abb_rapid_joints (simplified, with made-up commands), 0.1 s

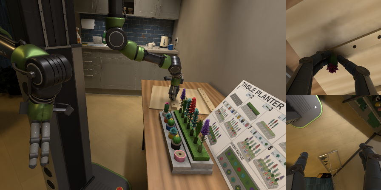R joints -2 -41 117 1 -107 34, 137 -267 119, 7 -35 -93, 89 -40 22, 126, tips 0 -75 146, 12 74 147, -12 74 147. L joints 39 -7 83 -35 -49 -120, 334 485 47, 0 0 -100, 15 99 0, 14, tips 0 16 146, 12 -14 147, -12 -15 147. Torso joints 828. Base. Camera 542 -451 453, -38 83 -40, 89 44 6
T_ROB_R: MoveAbsJ [-2.2,-41.2,117.0,0.6,-106.9,34.4], v10, fine, tool0;
T_ROB_R: g_MoveTo 126.1;
T_ROB_R: Set_thumb [0.0,-74.9,145.6];
T_ROB_R: Set_index [11.5,73.7,146.7];
T_ROB_R: Set_middle [-11.5,73.7,146.7];
T_ROB_L: MoveAbsJ [38.5,-7.5,82.8,-35.3,-49.3,-119.9], v10, fine, tool0;
T_ROB_L: g_MoveTo 13.9;
T_ROB_L: Set_thumb [0.0,16.4,146.1];
T_ROB_L: Set_index [11.5,-14.3,147.5];
T_ROB_L: Set_middle [-11.5,-15.0,146.7];
Set_torso [828.3];
Set_base [0.0,0.0,0.0];

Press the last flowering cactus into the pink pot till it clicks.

T_ROB_R: Set_index [11.5,73.6,146.8];
T_ROB_R: Set_middle [-11.5,73.6,146.8];
T_ROB_L: g_MoveTo 2.4;
T_ROB_L: Set_thumb [0.0,6.4,142.0];
T_ROB_L: Set_index [11.5,-5.3,144.5];
T_ROB_L: Set_middle [-11.5,-10.0,144.7];
Set_base [0.1,-0.1,0.0];
